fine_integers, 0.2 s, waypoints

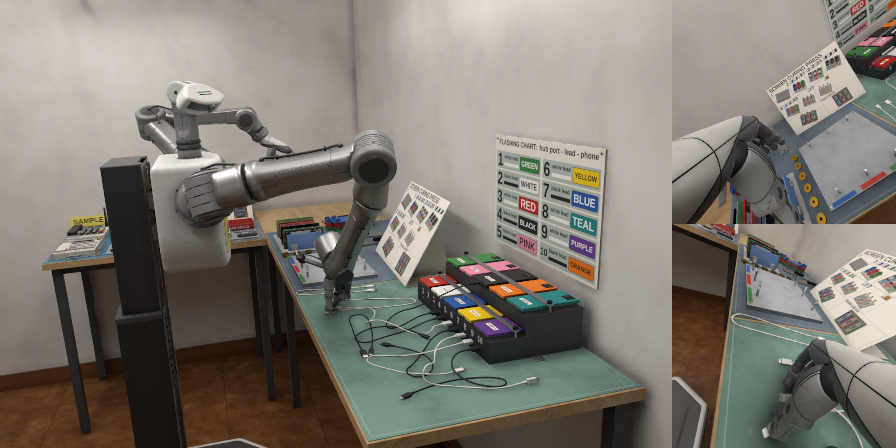R 405 -51 5, -16 2 -99, 56 82 -8, 12, tips 16 31 122, 18 71 124, 7 47 80, -11 44 71. L 356 449 332, 0 0 -100, -100 0 0, 104, tips 9 10 133, 25 -112 135, 6 -113 135, -11 -113 131. Base. Camera 87 -1536 633, 22 95 -24, 97 -24 -5
40544,-5092,518,-8913,-28461,500,1182,1646,3081,12188,1770,7105,12368,719,4661,7973,-1079,4369,7136,35593,44920,33230,22201,-22203,-25,10370,877,993,13308,2487,-11245,13485,648,-11259,13531,-1136,-11323,13129,0,0,0

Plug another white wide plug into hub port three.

41210,-5208,453,-8923,-28457,482,1206,1607,3062,12193,1722,7104,12357,716,4663,7984,-1078,4369,7146,35563,44893,33263,22200,-22198,-32,10370,877,992,13309,2491,-11245,13485,648,-11259,13531,-1139,-11323,13130,-4,0,-3
